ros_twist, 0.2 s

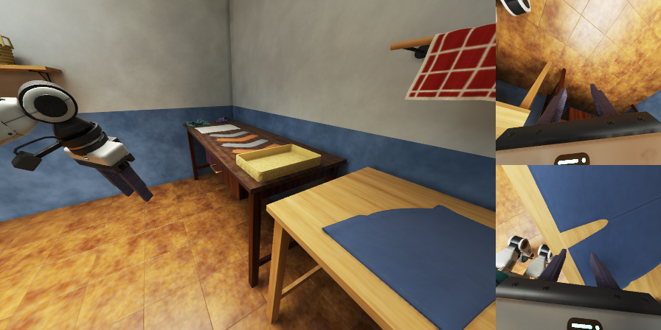R 351 -371 944, 9 1 -100, 17 -99 0, 60. L 449 419 939, 34 -3 -94, 9 100 0, 60. Base. Head 15 25. Camera 159 25 1203, 88 23 -42, 26 -97 0

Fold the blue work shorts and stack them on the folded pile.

right_twist: {linear: {x: 0.000, y: 0.000, z: 0.000}, angular: {x: 0.00, y: 0.00, z: 0.00}}
right_gripper: {position: 0.060}
left_twist: {linear: {x: 0.000, y: 0.000, z: 0.000}, angular: {x: 0.00, y: 0.00, z: 0.00}}
left_gripper: {position: 0.060}
cmd_vel: {linear: {x: 0.155, y: -0.011}, angular: {z: -0.63}}
head: {pan: 0.00, tilt: 0.00}
